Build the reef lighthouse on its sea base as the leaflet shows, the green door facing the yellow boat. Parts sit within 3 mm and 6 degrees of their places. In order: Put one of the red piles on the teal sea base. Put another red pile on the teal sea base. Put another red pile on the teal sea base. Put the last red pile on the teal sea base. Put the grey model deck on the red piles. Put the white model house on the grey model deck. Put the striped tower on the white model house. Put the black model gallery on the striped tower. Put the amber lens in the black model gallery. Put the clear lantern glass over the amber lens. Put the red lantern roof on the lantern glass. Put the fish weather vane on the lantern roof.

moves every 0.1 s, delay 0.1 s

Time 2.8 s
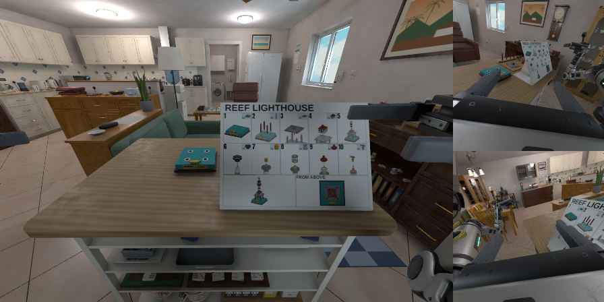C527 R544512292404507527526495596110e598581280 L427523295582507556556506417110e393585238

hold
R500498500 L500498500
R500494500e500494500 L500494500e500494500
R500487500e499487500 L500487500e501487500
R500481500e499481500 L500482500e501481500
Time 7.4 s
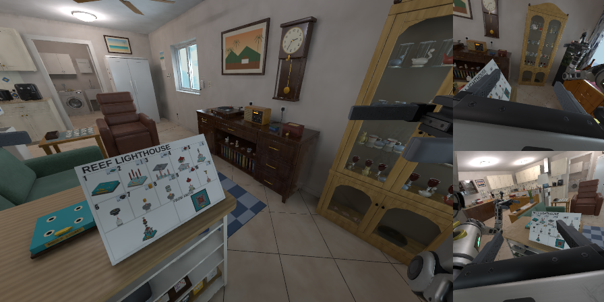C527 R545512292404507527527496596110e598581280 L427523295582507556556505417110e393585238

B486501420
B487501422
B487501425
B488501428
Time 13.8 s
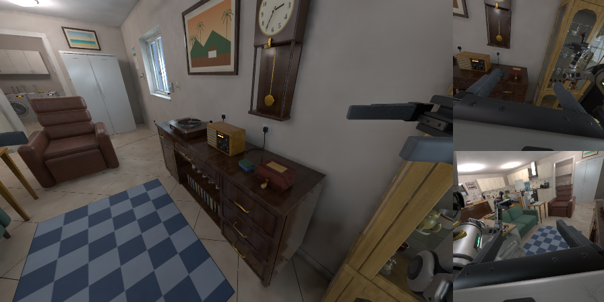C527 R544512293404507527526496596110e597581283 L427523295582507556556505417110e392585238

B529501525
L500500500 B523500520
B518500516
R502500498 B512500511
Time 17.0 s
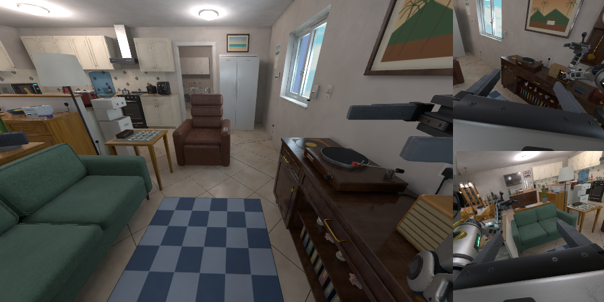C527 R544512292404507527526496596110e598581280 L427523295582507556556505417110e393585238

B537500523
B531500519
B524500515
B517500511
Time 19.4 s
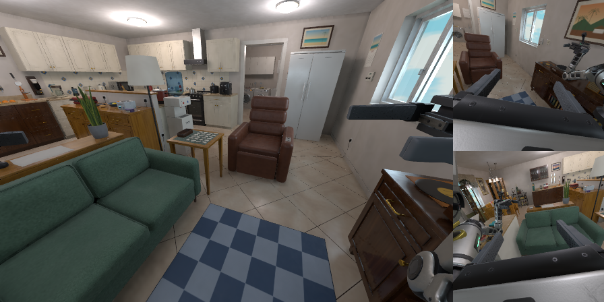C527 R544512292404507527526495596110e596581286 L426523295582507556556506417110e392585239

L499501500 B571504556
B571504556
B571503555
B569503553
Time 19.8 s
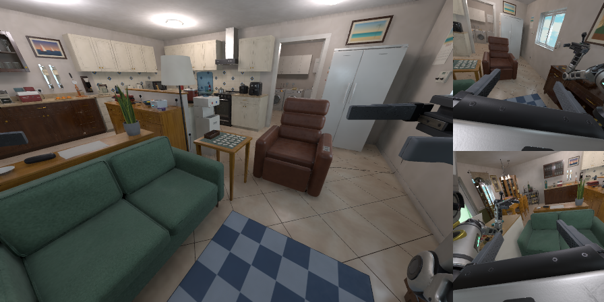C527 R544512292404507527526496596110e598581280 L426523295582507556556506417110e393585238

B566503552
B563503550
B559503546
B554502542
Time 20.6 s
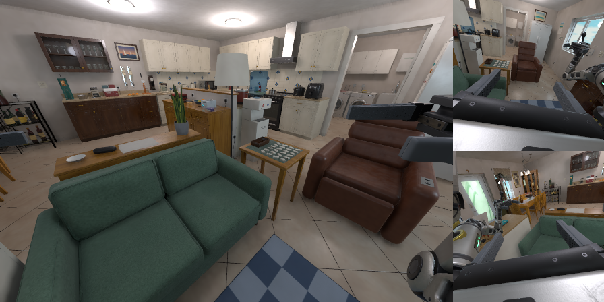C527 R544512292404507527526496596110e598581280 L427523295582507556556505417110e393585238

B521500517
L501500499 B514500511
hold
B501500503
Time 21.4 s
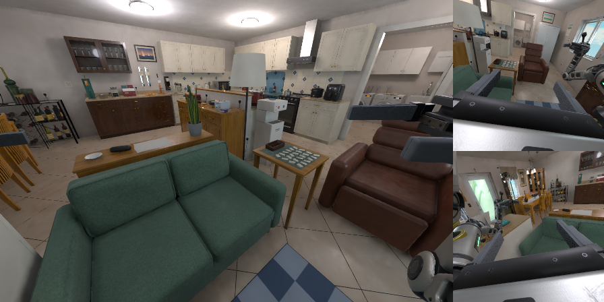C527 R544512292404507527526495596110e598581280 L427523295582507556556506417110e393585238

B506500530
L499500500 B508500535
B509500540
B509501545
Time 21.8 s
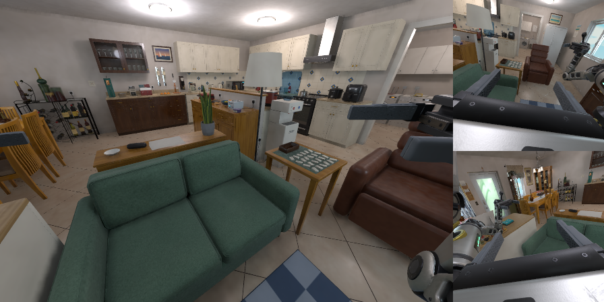C527 R544512292404507527526495596110e598581280 L427523295582507556556506417110e393585238

R499500500 B510501550
B511501555
B512500559
L500500500 B512500562
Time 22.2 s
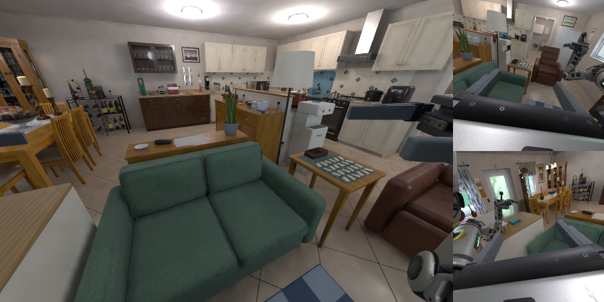C527 R544512292404507527526495596110e598581280 L427523295582507556556506417110e393585238

B513501566
B514501570
B515501573
B515501576
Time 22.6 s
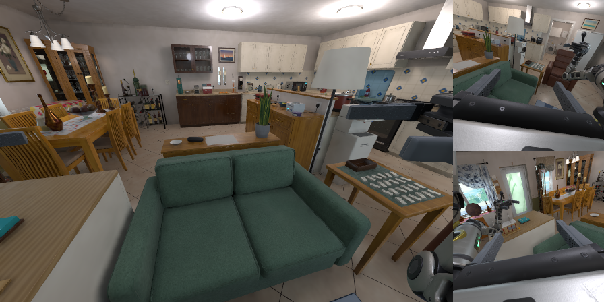C527 R544512292404507527526495596110e598581280 L426523295582507556556506417110e393585238

R500500500 B516501579
B516501581
B516502582
B517502583
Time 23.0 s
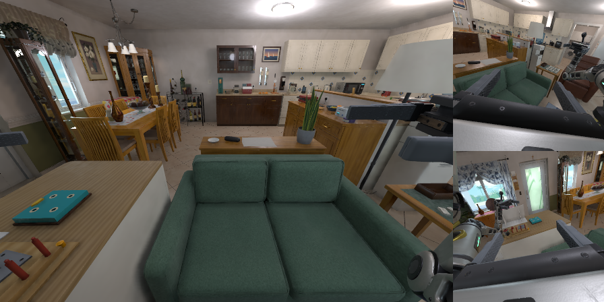C527 R544512293404507527526496596110e598581280 L426523295582507556556506417110e393585238

L499500499 B517501585
B517501586
B517501586
B517501585
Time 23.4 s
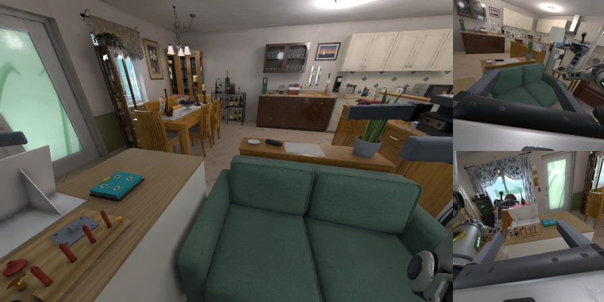C527 R544512293404507527526496596110e598581280 L426523295582507556556506417110e393585238

B517501585
B517502584
B517502583
B516501582
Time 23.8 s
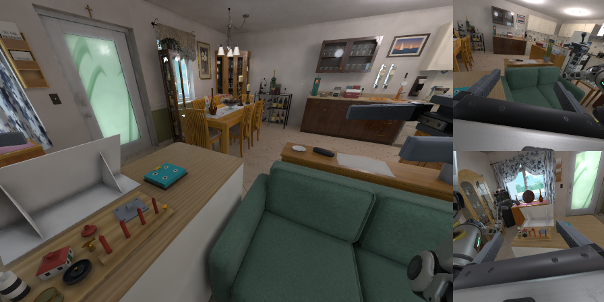C527 R544512293404507527526496596110e598581280 L426523295582507556556506417110e393585238

B516501580
B516501577
B515501574
B514501572
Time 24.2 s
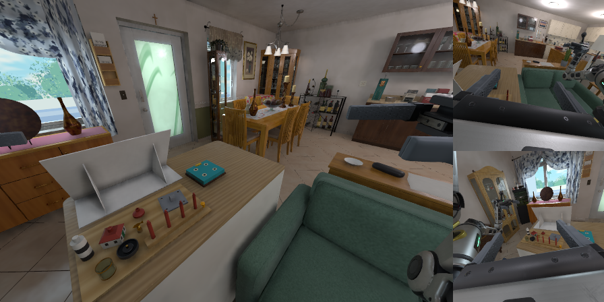C527 R544512293404507527526495596110e596581284 L426523295582507556556506417110e392585236

B513501569
B513501565
B512501560
L501500501 B512500556
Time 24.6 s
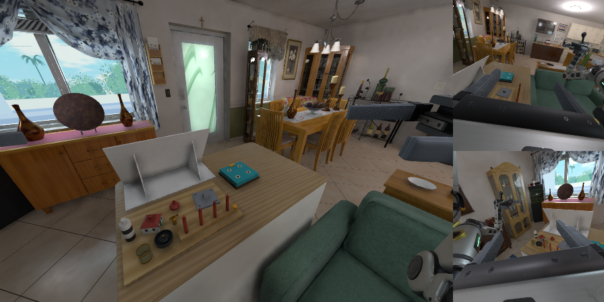C527 R544512293404507527526495596110e596581283 L426523295582507556556506417110e392585236

B511500552
B509500548
B508501543
B507501538
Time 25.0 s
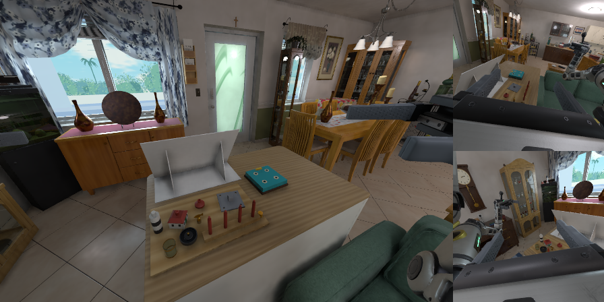C527 R544512293404507527526496596110e597581282 L427523295582507556556505417110e393585236

R501500500 B507500532
B506500527
B504500521
B503500516
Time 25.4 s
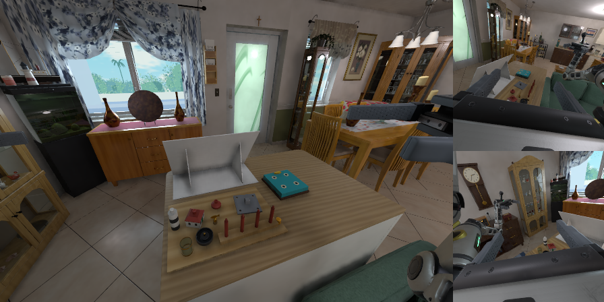C527 R544512292404507527526496596110e598581280 L427523295582507556556506417110e393585238

R500500499 L501500500 B502500510
B501500505
hold
hold
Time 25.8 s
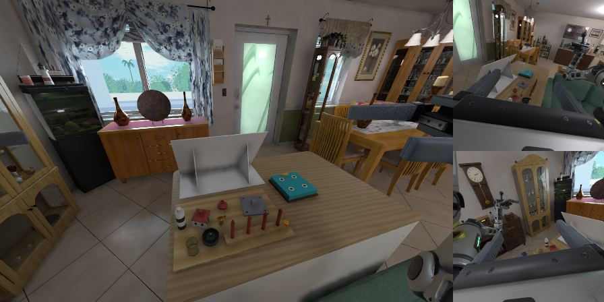C527 R544512292404507527526496596110e598581280 L427523295582507556556505417110e393585238

hold
hold
B500500503
B500500516
B500500533
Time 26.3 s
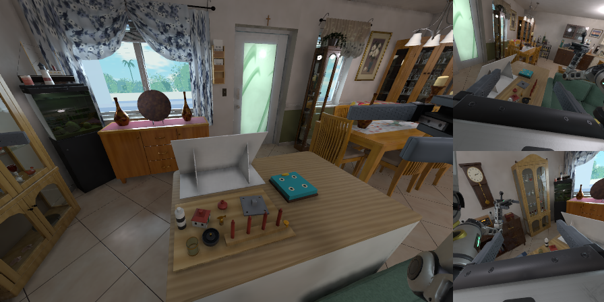C527 R544512292404507527526496596110e598581280 L427523295582507556556506417110e393585238

B500500545
R499500500 L499500499 B500500544
B500500532
B500500514
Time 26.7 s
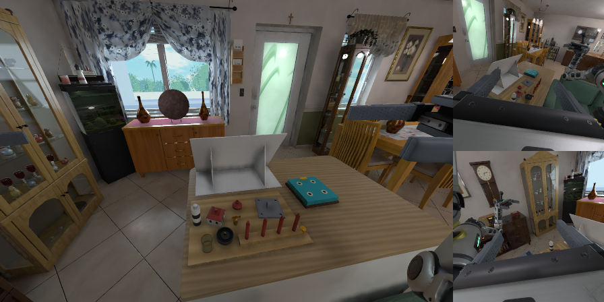C527 R544512292404507527526496596110e597581281 L427523295582507556556506417110e393585236

R501500500 L501500501
hold
hold
hold
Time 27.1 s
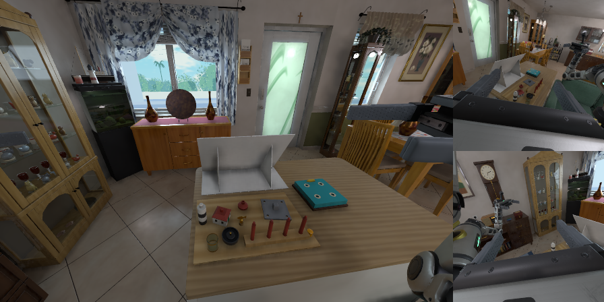C527 R544512292404507527526496596110e598581280 L427523295582507556556506417110e393585238

R500490500500500500460
R500479501500500500460
R499466502499502499460
R498459505498504498464
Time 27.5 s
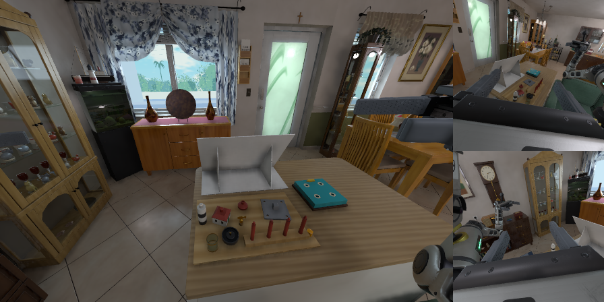C527 R544508293404507527526495596070e601576281 L427523295582507556556506417110e393585238

R497466512497509496500
R496479518496513494500
R496496521495515493500
R496511521494516493500
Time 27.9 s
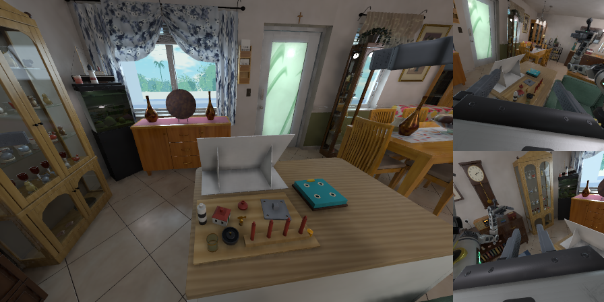C527 R543494297409515537538498593034e614555279 L427523295582507556556506417110e393585238

R495520521494516493500
R496524520494516493500
R497525520494516493500e509488487
R499525519494516493500
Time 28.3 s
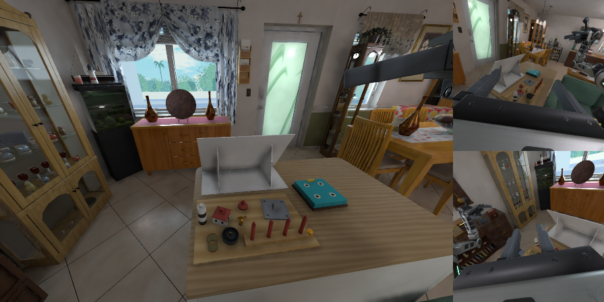C527 R541502306422529556558500581034e621548272 L427523295582507556556505417110e393585238

R501525518494515494500
R503526517493515494500
R505526517492516494500
R507525517492516495500
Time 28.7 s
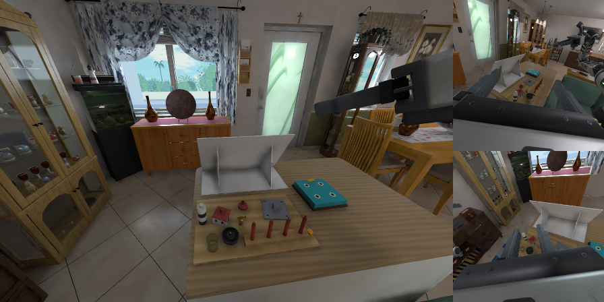C527 R541513315440542568576501565034e624541265 L427523295582507556556506417110e393585238

R509525516492515495500
R511526515492515495500
R513526513492516496500
R514525512491516497500
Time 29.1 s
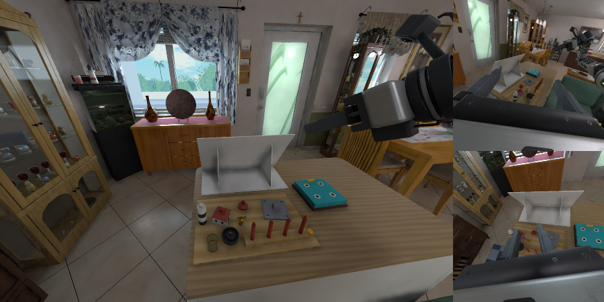C527 R545522321458553574587502548034e622539270 L427523295582507556556505417110e393585238

R516525511490516497500
R518526511491516497500
R518530510491515498500
R519535509491515498500
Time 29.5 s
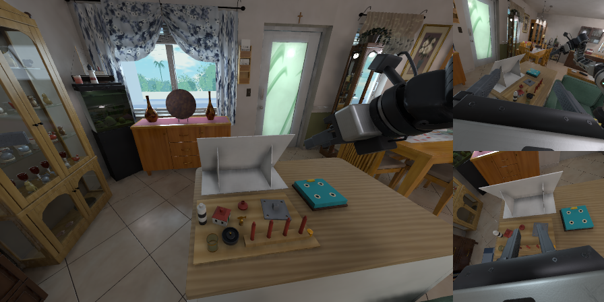C527 R552535327481565573597503523034e620541274 L427523295582507556556505417110e393585238

R518542509491515498500
R516548508492513498500
R512552506494511498500
R509552504495508499500
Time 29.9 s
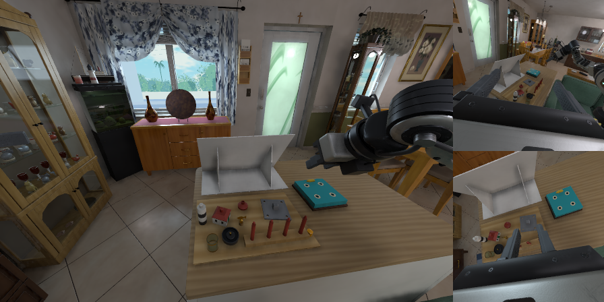C527 R560553331498575566600502501034e621543271 L427523295582507556556505417110e393585238

R506551503497505499500
R505548502498503499500
R502542500499502500500
R501533500
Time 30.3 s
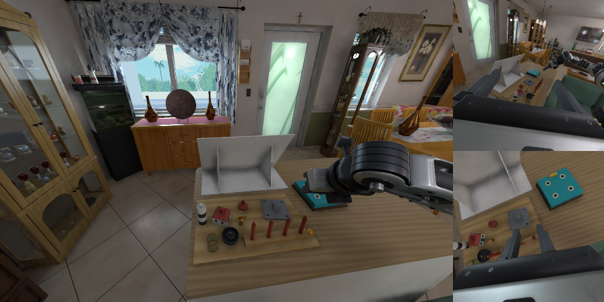C527 R562573332505578562600500492034e623546267 L427523295582507556556506417110e393585238

R500523500
R500514500
R499506500
R500502499
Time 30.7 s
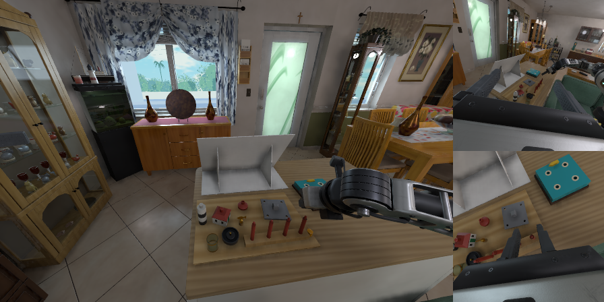C527 R563586332505579562600500491034e624548265 L427523295582507556556506417110e393585238

hold
R500500500
hold
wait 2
R500508500
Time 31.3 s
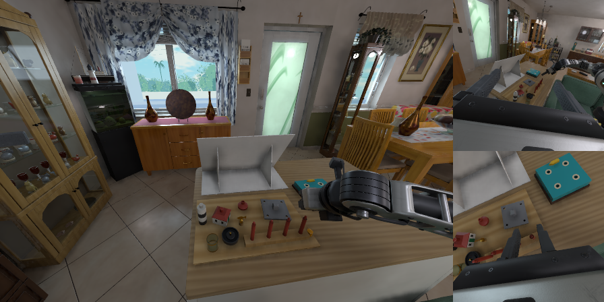C527 R563587332505579562600500491034e624548265 L427523295582507556556506417110e393585238

R500517500
R500522500
R500523500
R500524500
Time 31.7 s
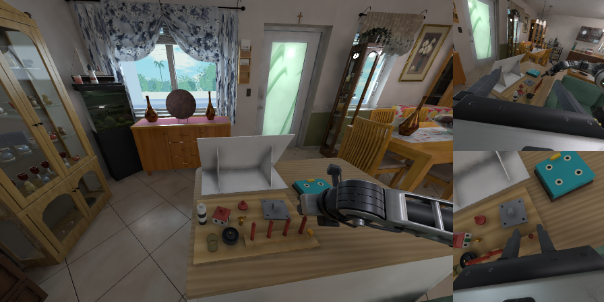C527 R563593332505579562600500491034e624549265 L427523295582507556556506417110e393585238

R499523500
R499518500
R500513500
hold
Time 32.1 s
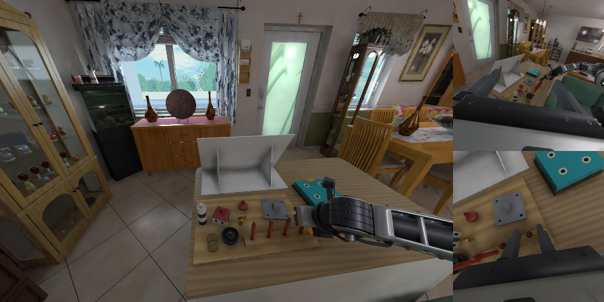C527 R562602332505579562600500491034e623553264 L427523295582507556556506417110e393585238

R500502500
hold
R500500500499499500466
hold
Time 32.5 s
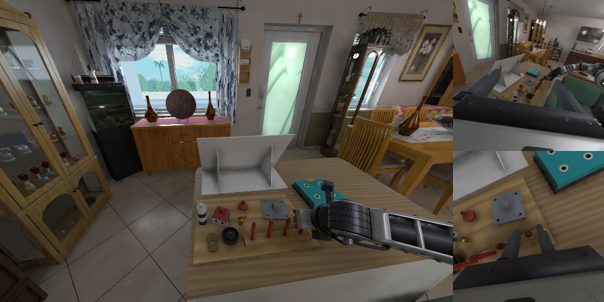C527 R563604332505579562600500491034e623553264 L427523295582507556556506417110e393585238

R500499501500500500500
R500500500
hold
hold
R500493500
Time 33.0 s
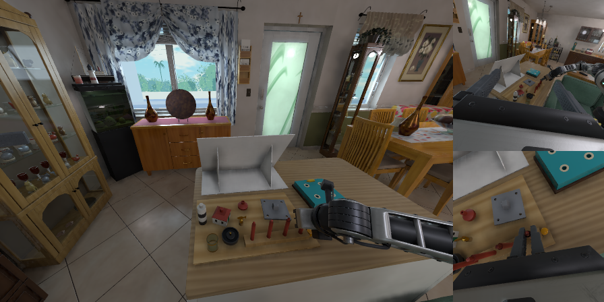C527 R563604332505579561600500492011e623553264 L427523295582507556556506417110e393585238

R500485500
R500481501
R501481501
R503482503500501500500
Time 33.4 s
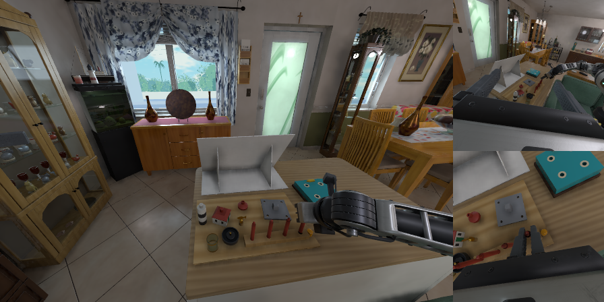C527 R563599333505579561600500492011e623551265 L427523295582507556556506417110e393585238

R505483505
R508485508500501500500
R511487511500502500500
R517491517500503500500
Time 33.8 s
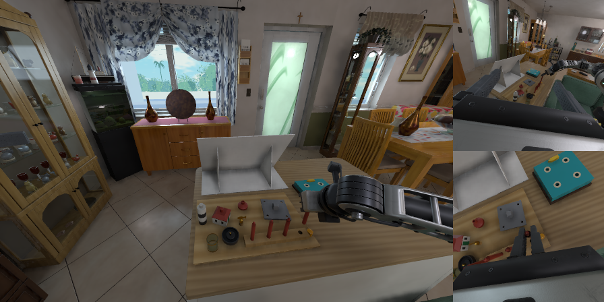C527 R565591335506579561600500490011e624549264 L427523295582507556556506417110e393585238

R524494524500504500500
R530497531500505500500
R535499535501506500500
R537499536501506500500
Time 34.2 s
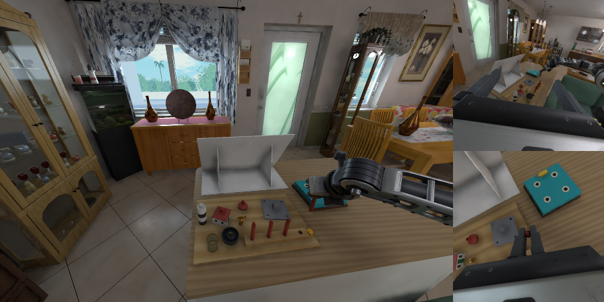C527 R577589347510579560599500484011e624547264 L427523295582507556556506417110e393585238

R536499536500506500500e496503509
R536499537500506499500
R536499536501507499500
R535500535501506500500
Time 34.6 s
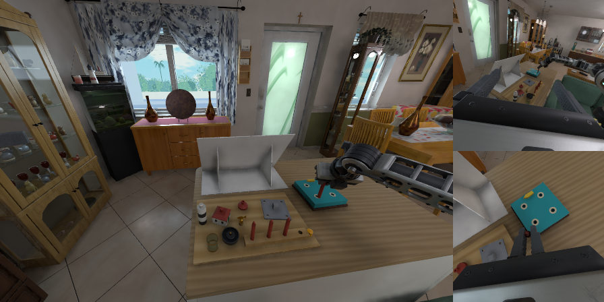C527 R593588362516579559597500475011e622549268 L427523295582507556556506417110e393585238

R534502533501506500500
R527507527500505499500
R519513519500503499500
R510514510
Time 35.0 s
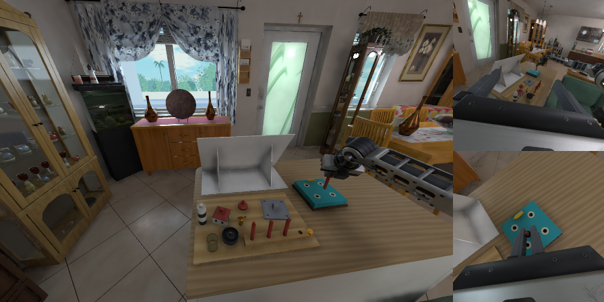C527 R606590375520579557594500467011e618553275 L427523295582507556556506417110e393585238

R503512503
R500506500
R500502500500501500500
hold
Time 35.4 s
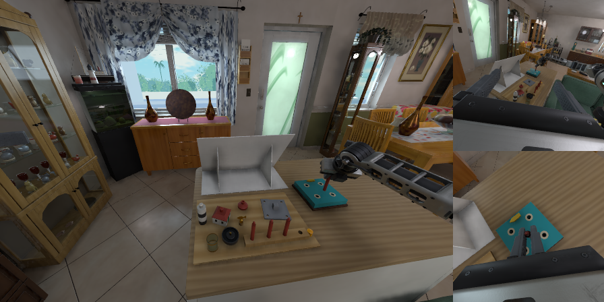C527 R607594377521579558594500466011e616555276 L427523295582507556556506417110e393585238

hold
hold
R502500507
R505500514
R508501522
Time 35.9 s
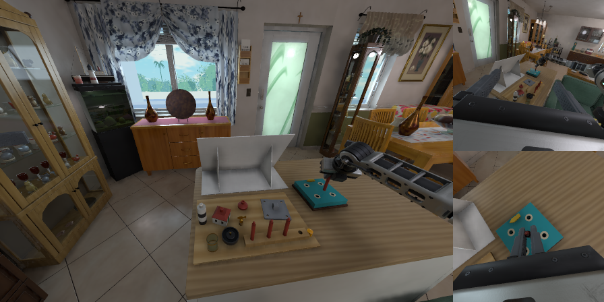C527 R608594378521579558594500466011e616556277 L427523295582507556556506417110e393585238

R510500526
R509500524
R507501520
R505503513
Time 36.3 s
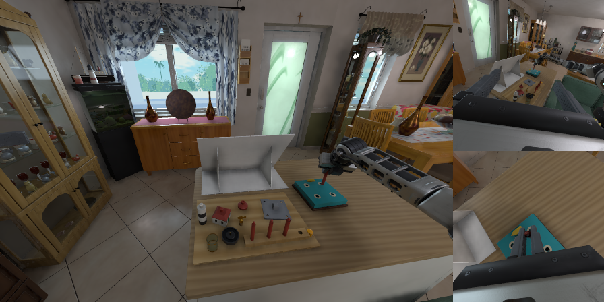C527 R612594388521579557594500466011e609557285 L427523295582507556556505417110e393585238

R502504507
R501503502
hold
hold
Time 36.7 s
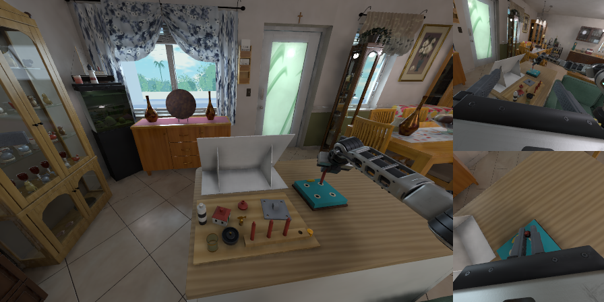C527 R613596392521579558594500466011e606558288 L427523295582507556556506417110e393585238

hold
R500501500
R500503500
R500505500
R500506500
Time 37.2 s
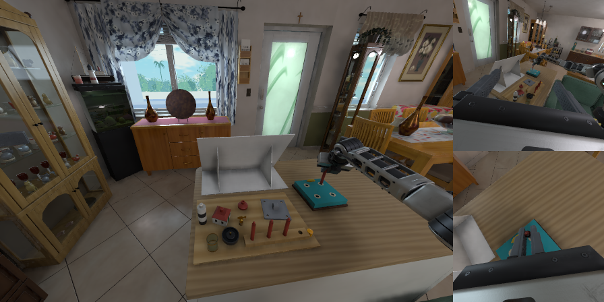C527 R613596392521579558594500466011e606558288 L427523295582507556556506417110e393585238

R500506500
R500506500
R500506500
R500506500
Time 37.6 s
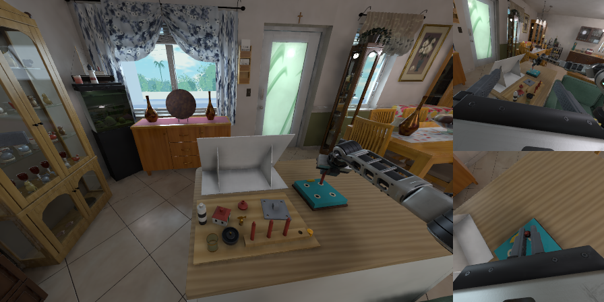C527 R613599392521579558594500466011e606559288 L427523295582507556556506417110e393585238

R500506500
R500506500
R500506500
R500505500
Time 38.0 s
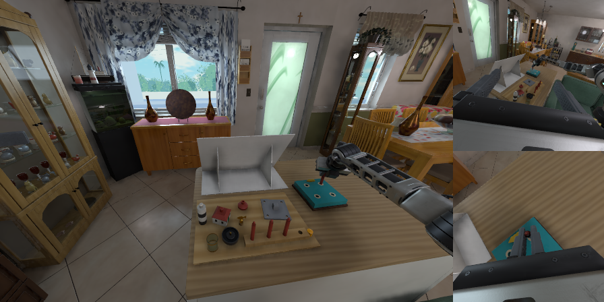C527 R613601392521579558594500466011e605560288 L427523295582507556556506417110e393585238

R500504500
hold
hold
R500502500500500501520
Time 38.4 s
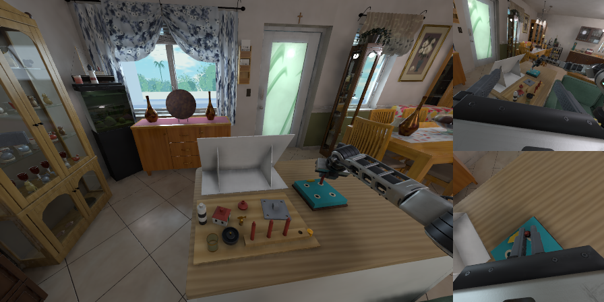C527 R613602392521579558594500466011e605560288 L427523295582507556556506417110e393585238

R500499500
R501489500
R500479500
R500473500
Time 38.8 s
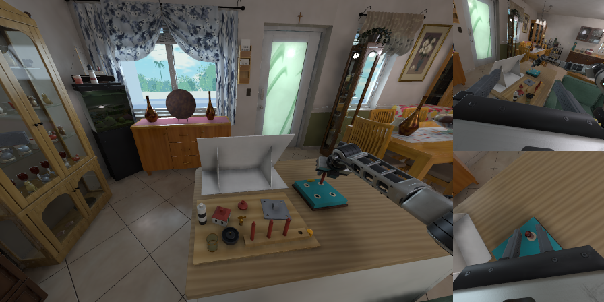C527 R613600391521579558594500466031e606560288 L427523295582507556556505417110e393585238

R499471500500499500503
R497470497
R492472493500498500500
R485480486500496500500
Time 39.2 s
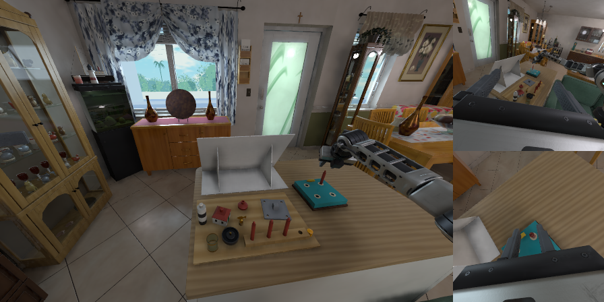C527 R612587391520579558594501467034e607555288 L427523295582507556556506417110e393585238

R477489478499493500500
R470498471499491500500
R464503466500489500500
R461506464500488500500
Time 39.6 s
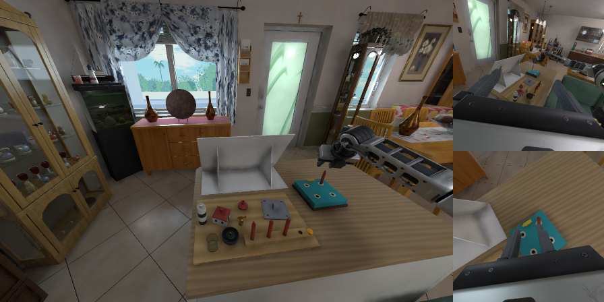C527 R601583380514579560597500478034e614554281 L427523295582507556556506417110e393585238

R460506463500488500500
R460507463500489501500
R460507463499489501500
R461507463499488500500
